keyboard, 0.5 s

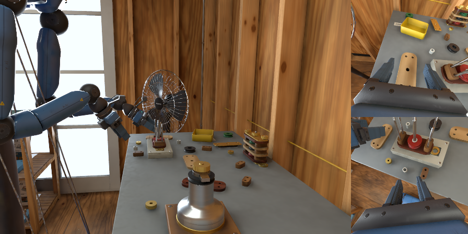R -215 286 1029, 46 82 35, 61 0 -79, 38. L -95 312 1261, 82 57 2, 2 1 -100, 78. Base. Camera 1227, 0 20 98, 100 0 0

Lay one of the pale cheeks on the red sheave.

R> a2 f2 s1 L> a1 f6
